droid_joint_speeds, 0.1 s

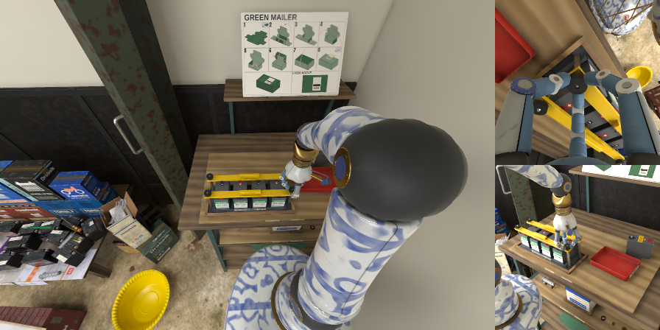R joints -20 6 -28 124 3 51 -122, 395 -36 991, -1 0 -100, -38 93 0, 22, tips 0 -19 145, 17 9 145, -16 10 146. Torso joints 526. Base. Camera 19 148 1549, 67 -2 -74, -4 -100 0

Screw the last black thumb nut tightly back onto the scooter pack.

[-0.10, 0.02, -0.09, 0.00, -0.01, 0.00, 2.14, 0.96, 0.000, 0.000, 0.000, -0.013, 0.000, -0.001, 0.000, 0.000, 0.000, 0.000, 0.000, 0.000, 0.00]
